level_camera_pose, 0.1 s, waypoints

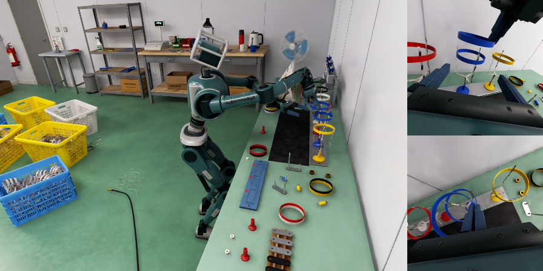R 615 612 1414, 43 87 -26, -49 -2 -87, 3. L 565 682 1515, 71 10 -70, -70 -2 -72, 110. Base. Camera 887, -3 47 88, 100 6 0
R654653604543587474451498413003 L641670629571510430430498428110 B500500500

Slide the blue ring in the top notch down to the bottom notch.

R659654601543586474450499413000 L651671624572510431431498428110
